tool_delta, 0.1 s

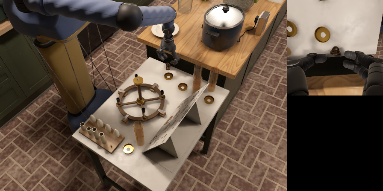R 88 1181 1285, 1 100 0, -72 1 69, 46, tips 0 -35 159, 15 34 160, -15 34 160. Base. Camera 1255, -5 77 64, 100 7 0

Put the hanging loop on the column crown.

R501499526500500500501t500499500i500501500m500500500 B500500500
